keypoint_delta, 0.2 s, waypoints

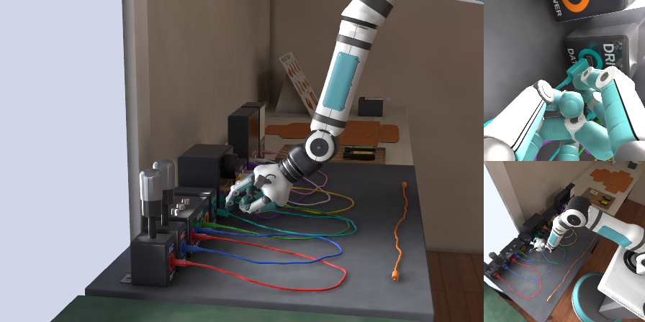R -13 483 1657, -75 65 15, -1 -24 97, 25, tips 0 18 119, 18 6 144, 12 17 148, 16 -14 97, 23 8 75. Base. Camera 519, 0 21 98, 100 0 0

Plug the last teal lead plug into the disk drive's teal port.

R501502499500502494500499504t500510482i510481506m500497499r496497496l497499518 B500500500
